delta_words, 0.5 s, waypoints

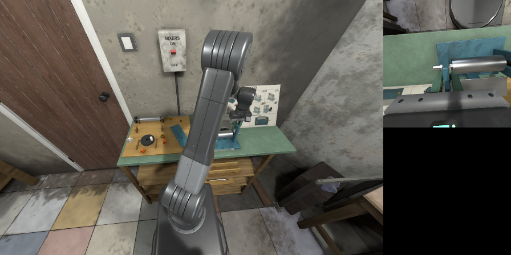R 273 552 562, 0 100 2, -99 0 -11, 20. Base. Head -5 44. Camera 684, 0 70 71, 100 0 0

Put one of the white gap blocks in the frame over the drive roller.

R down 11 tipaway 0 open 10 B500500500
